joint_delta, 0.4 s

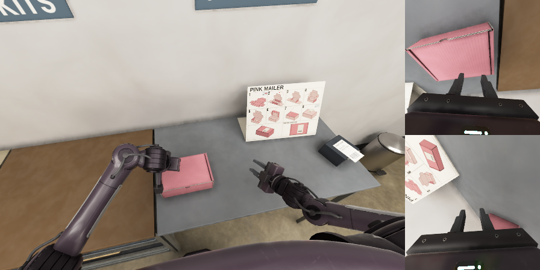R joints -15 72 -46 107 29 -7 0, 442 -313 112, 85 22 -48, -52 43 -73, 32. L joints 21 17 -35 98 -67 -70 88, 497 47 145, 39 -12 -91, 29 96 0, 40. Torso joints 916. Base. Head -12 50. Camera 130 -16 772, 62 -13 -77, -20 -98 0

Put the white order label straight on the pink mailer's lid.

R504480477391561677386500 L500499501500500499501500 B500500500
